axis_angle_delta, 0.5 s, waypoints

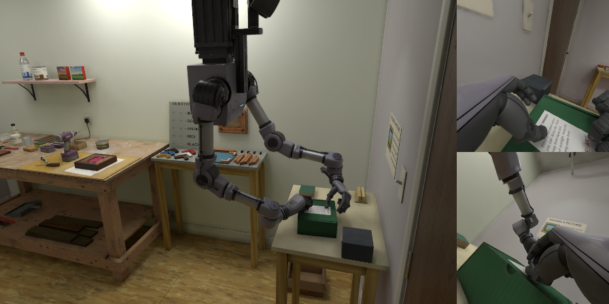R 408 -10 95, 58 63 -52, 36 38 85, 10, tips 15 37 123, 22 62 126, 5 62 125, -11 40 66, -27 38 59. L 522 7 94, -33 -62 -72, -78 60 -16, 52, tips 17 -13 125, 24 -80 125, 5 -80 125, -11 -40 66, -27 -38 60. Base. Camera 521 -1343 811, -33 89 -32, 94 33 -4

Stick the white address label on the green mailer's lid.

right position: -0.8 -0.1 -0.1; rotation: -0.25 0.92 0.31 0.2; gripper: 2.6; thumb: 0.0 -1.6 0.3; index: 0.0 0.0 0.0; middle: 0.0 0.0 -0.1; ring: 0.0 0.0 0.0; little: 0.0 0.0 0.0
left position: -0.2 -0.1 -0.2; rotation: -0.22 -0.97 -0.05 0.4; gripper: 5.2; thumb: -0.9 -0.1 -0.1; index: 0.0 0.0 0.0; middle: 0.0 0.0 0.0; ring: 0.0 0.0 0.0; little: 0.0 0.0 -0.1
base: 0.0 0.0 0.0
